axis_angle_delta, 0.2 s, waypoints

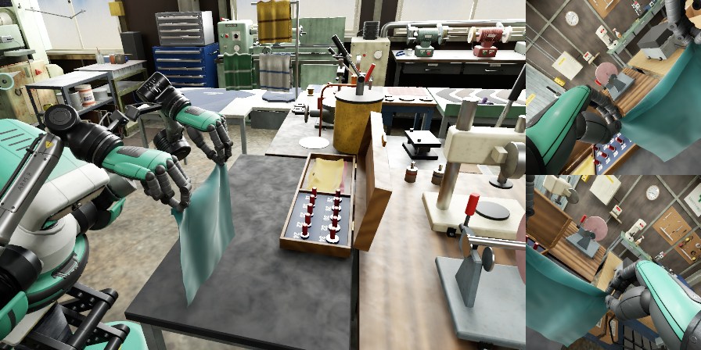R 588 -113 287, 37 -3 -93, 93 -5 37, 0, tips 17 43 122, 23 57 124, 6 55 124, -10 43 56, -22 42 51. L 608 85 282, 36 -5 -93, -88 32 -35, 0, tips 16 -43 123, 23 -56 125, 6 -54 124, -10 -43 56, -22 -42 51. Base. Camera 829 -575 606, -16 87 -47, 99 16 -3

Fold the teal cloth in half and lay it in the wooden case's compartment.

right position: -0.1 0.0 0.0; rotation: 0.12 0.98 -0.14 0.4; gripper: 0.0; thumb: 0.0 0.7 -0.3; index: -0.1 -0.5 -0.2; middle: 0.0 -0.3 -0.2; ring: -0.1 0.0 0.0; little: 0.0 0.0 0.0
left position: -0.1 0.0 -0.1; rotation: 0.31 0.71 0.63 0.9; gripper: 0.1; thumb: 0.0 -1.0 -0.4; index: -0.1 0.6 -0.2; middle: 0.0 0.5 -0.2; ring: 0.0 0.0 0.0; little: 0.1 0.1 0.1
base: 0.6 1.5 0.0
